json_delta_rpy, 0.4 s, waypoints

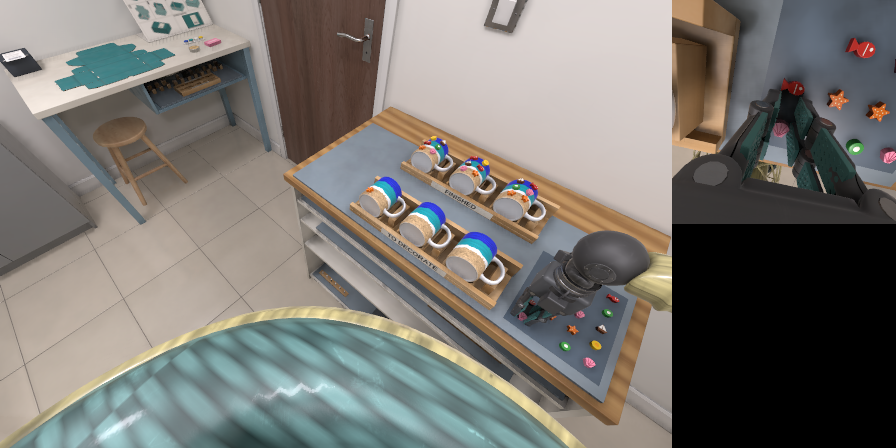R 527 -218 828, 0 0 -100, -24 -97 0, 19. Base. Camera 113 38 1438, 52 31 -80, 52 -86 0

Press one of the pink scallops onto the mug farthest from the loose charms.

{"arm": {"position": {"x": 1.4, "y": 9.5, "z": 43.0}, "rotation": {"roll": 0.5, "pitch": -0.4, "yaw": 0.4}, "grip": 0.00}, "base": {"forward": -0.5, "left": 0.0, "turn_left": 0.0}}
